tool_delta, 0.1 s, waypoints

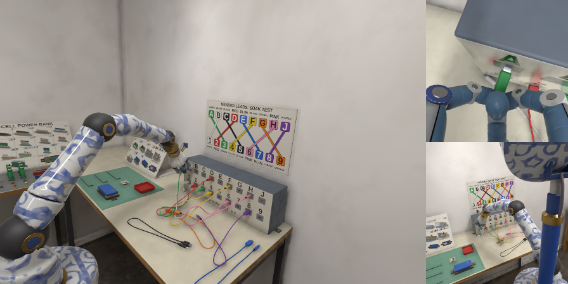R -127 441 1090, 26 83 50, 58 28 -77, 9, tips 0 -8 132, 2 7 130, 19 -11 102. Base. Camera 561, 1 24 97, 100 -6 0

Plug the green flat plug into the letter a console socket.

R505500496502502500491t500506496i495491493m500500497 B500500500
